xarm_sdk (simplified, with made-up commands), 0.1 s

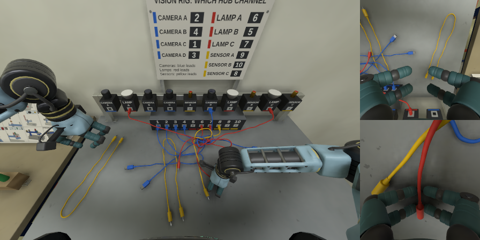R 297 -158 -8, 0 0 -100, 88 -47 0, 9, tips 19 -12 109, 19 13 109, -19 14 109, -19 -13 109. L 345 288 236, -1 0 -100, 0 100 0, 25, tips 19 21 109, 19 -21 109, -19 -21 109, -19 21 109. Base. Head 0 47. Camera 132 1 575, 68 0 -73, 0 -100 0
right.set_servo_cartesian([297.3, -157.8, -7.7, 179.9, 0.2, 62.2])
right.set_gripper_position(67)
right.move_thumb(18.6, -11.9, 108.8)
right.move_index(18.6, 13.1, 108.7)
right.move_middle(-18.6, 13.6, 108.9)
right.move_ring(-18.6, -13.5, 108.9)
left.set_servo_cartesian([345.0, 287.7, 236.1, -179.9, -0.3, 179.9])
left.set_gripper_position(192)
left.move_thumb(18.6, 20.9, 108.6)
left.move_index(18.6, -20.6, 108.8)
left.move_middle(-18.6, -20.6, 108.8)
left.move_ring(-18.6, 20.5, 109.2)
base.move(0.0, 0.0, 0.0)
head.move(0.0, 46.7)

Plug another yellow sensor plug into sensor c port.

right.set_servo_cartesian([297.2, -158.3, -9.7, 180.0, 0.2, 62.2])
right.set_gripper_position(4)
right.move_thumb(18.6, -6.9, 108.8)
right.move_index(18.6, 8.1, 108.7)
right.move_middle(-18.6, 14.2, 109.7)
right.move_ring(-18.6, -14.1, 109.6)
left.set_servo_cartesian([345.6, 287.5, 236.0, -180.0, -0.4, 179.9])
left.set_gripper_position(195)
left.move_thumb(18.6, 21.0, 108.7)
left.move_index(18.6, -20.6, 108.6)
left.move_middle(-18.6, -20.6, 108.6)
left.move_ring(-18.6, 20.5, 108.6)
base.move(0.0, 0.2, 0.0)
